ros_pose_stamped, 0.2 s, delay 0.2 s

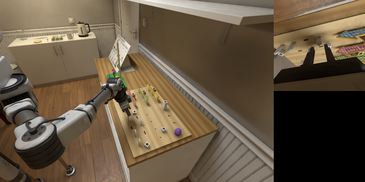R 707 -64 918, 26 0 -97, 0 100 0, 33. Base. Camera 561 -578 1498, 29 73 -62, 93 -37 1
pose: {position: {x: 0.7075, y: -0.0640, z: 0.9179}, orientation: {x: -0.002, y: 0.992, z: -0.001, w: 0.130}}
gripper: {position: 0.0329}
base: {forward: 0.0000, left: 0.0000, turn_left: 0.000}

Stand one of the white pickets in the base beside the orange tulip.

pose: {position: {x: 0.7086, y: -0.0643, z: 0.9009}, orientation: {x: 0.000, y: 0.992, z: 0.000, w: 0.130}}
